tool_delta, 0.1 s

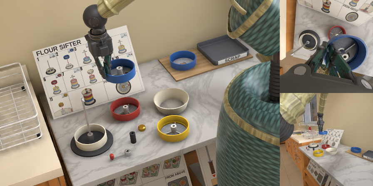R -237 951 1482, -1 100 1, 92 0 38, 8. Camera 1208, -6 58 81, 99 11 0

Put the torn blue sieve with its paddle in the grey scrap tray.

R519550509499500500492
